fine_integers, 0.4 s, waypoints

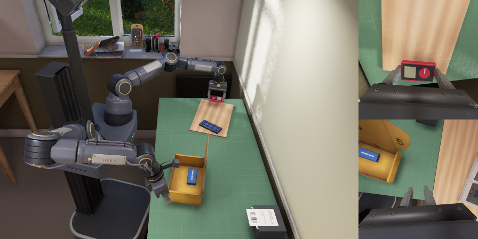R 494 -335 196, 34 4 -94, 50 -86 14, 28. L 543 586 60, 0 -2 -100, -100 -6 0, 85. Base. Camera 688 -942 1078, -19 76 -62, 96 27 2
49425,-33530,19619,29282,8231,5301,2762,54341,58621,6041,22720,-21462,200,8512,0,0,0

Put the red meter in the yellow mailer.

49403,-33581,19603,29295,8230,5309,2762,53513,54016,13343,24726,-19084,336,7100,1,-20,-8
